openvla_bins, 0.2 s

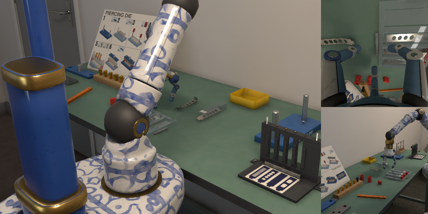R -5 -27 1585, 2 87 50, -98 11 -15, 70, tips 0 -43 146, 37 22 145, -37 22 146. Base. Camera 663, -4 -92 -40

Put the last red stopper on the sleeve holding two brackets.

96 122 146 136 105 117 126 128 128 128 128 128 128 128 128 128 128 128 128
